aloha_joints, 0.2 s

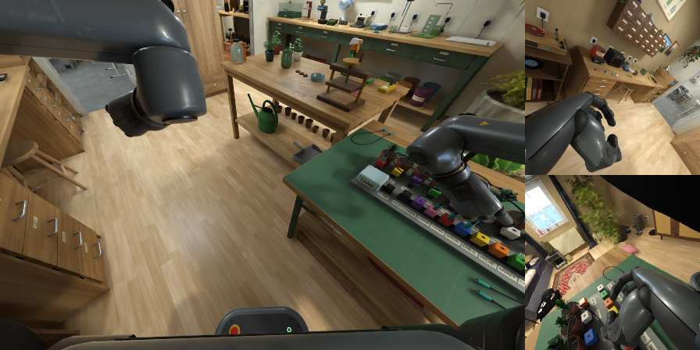R joints 87 103 -102 104 -111 116 41, 347 -567 158, 7 -85 -53, -97 6 -23, 9, tips 17 29 107, 26 64 109, 6 44 75, -13 40 67. L joints 138 75 -112 123 -107 104 21, 508 242 344, 90 19 -40, 31 -91 27, 5, tips 17 -31 108, 25 -61 109, 6 -44 75, -13 -40 66. Torso joints 513. Base. Head -1 47. Camera 130 -2 527, 68 -2 -74, -3 -100 0
[2.409, 1.309, -1.960, 2.153, -1.868, 1.818, 0.364, 0.05, 0.017, -0.031, 0.108, 0.025, -0.061, 0.109, 0.006, -0.044, 0.075, -0.013, -0.040, 0.066, 1.510, 1.802, -1.777, 1.815, -1.932, 2.020, 0.720, 0.09, 0.017, 0.029, 0.107, 0.026, 0.064, 0.109, 0.006, 0.044, 0.075, -0.013, 0.040, 0.067, 0.513, 0.000, 0.000, 0.000, -0.026, 0.828]

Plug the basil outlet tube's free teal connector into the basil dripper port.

[2.408, 1.308, -1.960, 2.152, -1.868, 1.818, 0.364, 0.05, 0.017, -0.032, 0.107, 0.026, -0.061, 0.109, 0.006, -0.044, 0.075, -0.013, -0.040, 0.066, 1.494, 1.796, -1.782, 1.811, -1.928, 2.000, 0.730, 0.09, 0.017, 0.029, 0.108, 0.026, 0.064, 0.109, 0.006, 0.044, 0.075, -0.013, 0.040, 0.066, 0.513, 0.000, 0.000, 0.000, -0.026, 0.828]
